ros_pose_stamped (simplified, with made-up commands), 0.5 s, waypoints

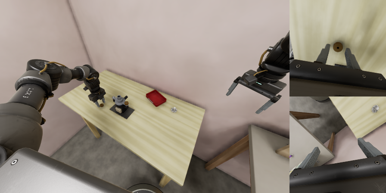R 558 -282 331, 0 0 -100, 64 77 0, 110. L 566 522 33, 0 0 -100, 97 -25 0, 44. Base. Camera 128 25 676, 68 21 -71, 30 -95 0
right_pose: {position: {x: 0.5584, y: -0.2815, z: 0.3306}, orientation: {x: 0.343, y: 0.939, z: 0.000, w: 0.000}}
right_gripper: {position: 0.1100}
left_pose: {position: {x: 0.5661, y: 0.5218, z: 0.0325}, orientation: {x: -0.791, y: -0.612, z: -0.002, w: 0.001}}
left_gripper: {position: 0.0442}
base: {forward: 0.0000, left: 0.0000, turn_left: 0.000}

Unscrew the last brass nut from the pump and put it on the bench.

right_pose: {position: {x: 0.5581, y: -0.2810, z: 0.3309}, orientation: {x: 0.343, y: 0.939, z: 0.000, w: 0.001}}
left_pose: {position: {x: 0.5663, y: 0.4813, z: 0.1132}, orientation: {x: -0.985, y: -0.174, z: -0.002, w: 0.000}}
left_gripper: {position: 0.0412}
base: {forward: 0.0001, left: 0.0000, turn_left: 0.000}
